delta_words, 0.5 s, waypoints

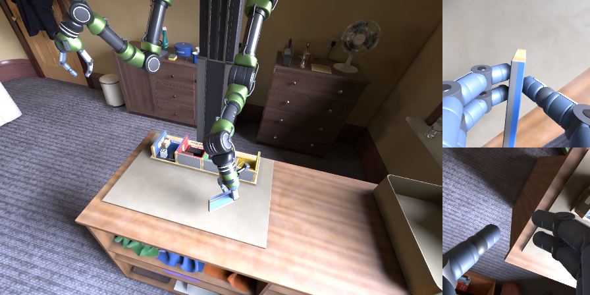R -558 397 843, 0 100 0, 95 0 30, 30, tips 0 -24 146, 12 23 146, -12 23 147. L 86 663 466, 12 98 14, 48 6 -87, 7, tips 0 12 145, 12 -12 146, -12 -12 147. Base. Camera 825, 6 68 73, 100 -8 0

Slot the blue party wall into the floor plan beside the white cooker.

R up 1 tipaway 0 close 1t500500500i500500500m500500500 L left 77 up 14 away 72 tipaway 1 ccw 30 tipleft 3 close 7t500490496i500507497m500507497 B500500500
